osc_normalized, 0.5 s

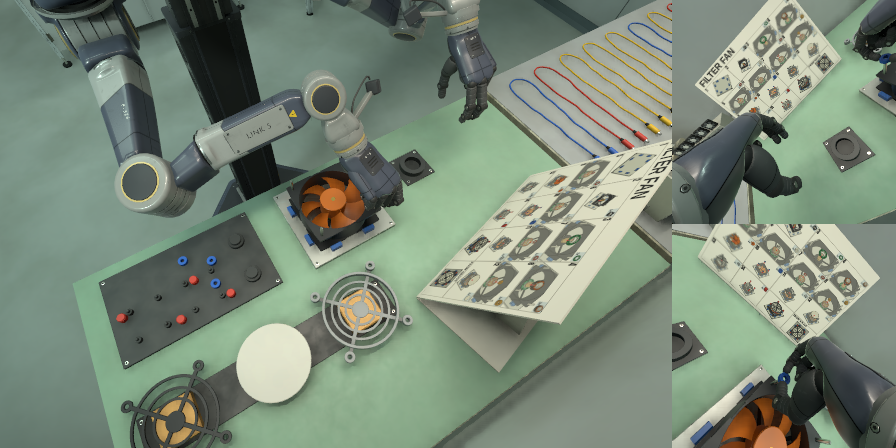R 506 105 88, 1 1 -100, 94 35 1, 6, tips 18 32 106, 18 61 108, 6 45 64, -10 42 57, -22 42 52. L 422 350 146, 1 0 -100, -100 0 -1, 62, tips 15 -8 124, 23 -85 125, 6 -85 125, -10 -40 66, -22 -39 60. Base. Camera 785 -153 680, -40 24 -88, 51 86 0

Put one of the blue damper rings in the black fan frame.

[0.001, -0.002, -0.155, 0.000, 0.000, 0.000, 1.00, 0.000, 0.000, 0.000, 0.000, 0.000, 0.000, 0.000, 0.000, 0.000, 0.000, 0.000, 0.000, 0.000, 0.000, 0.000, 0.000, 0.000, 0.000, 0.000, 0.000, 0.000, -0.29, 0.000, 0.000, 0.000, 0.000, 0.000, 0.000, 0.000, 0.000, 0.000, 0.000, 0.000, 0.000, 0.000, 0.000, 0.000, 0.000, 0.000, 0.000]
